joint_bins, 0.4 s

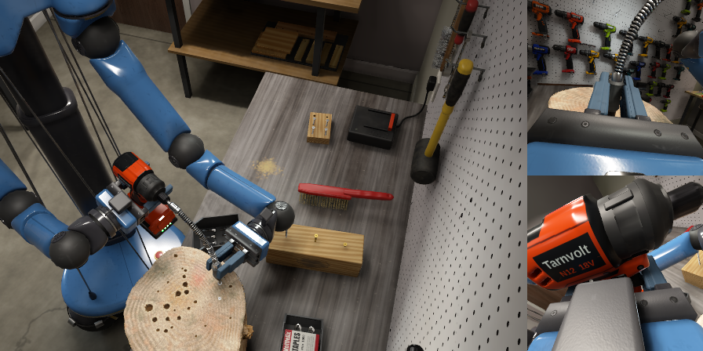R joints -25 42 81 90 -89 -36, 491 224 403, -42 91 1, 85 39 -35, 61. L joints 26 40 55 106 -90 94, 691 278 297, 41 -87 27, -90 -43 -1, 21. Torso joints 738. Base. Camera 1134 203 1214, -55 24 -80, 42 91 -2

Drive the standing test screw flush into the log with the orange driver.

128 127 127 128 128 126 152 128 128 126 128 127 126 0 128 128 128 128
